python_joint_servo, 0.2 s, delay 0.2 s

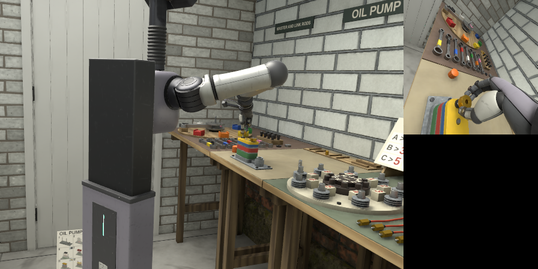R joints 121 52 55 116 -108 -47 54, 511 -106 978, 0 0 -100, 95 31 0, 21, tips 12 23 104, 20 56 105, 5 56 105, -9 36 46. Torso joints 776. Base. Camera -834 -907 1203, 78 60 -16, 62 -78 6
arm.servo_j([2.107, 0.912, 0.958, 2.024, -1.882, -0.818, 0.940])
arm.gripper.move(0.021)
arm.move_thumb(0.012, 0.023, 0.104)
arm.move_index(0.020, 0.056, 0.105)
arm.move_middle(0.005, 0.056, 0.105)
arm.move_ring(-0.009, 0.036, 0.046)
torso.move(0.776)
base.move(0.000, 0.000, 0.000)

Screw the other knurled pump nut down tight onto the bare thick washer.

arm.servo_j([2.079, 0.821, 0.965, 2.054, -2.048, -1.027, 1.415])
arm.gripper.move(0.006)
arm.move_thumb(0.012, 0.035, 0.101)
arm.move_index(0.019, 0.051, 0.104)
arm.move_middle(0.005, 0.051, 0.103)
arm.move_ring(-0.009, 0.036, 0.047)
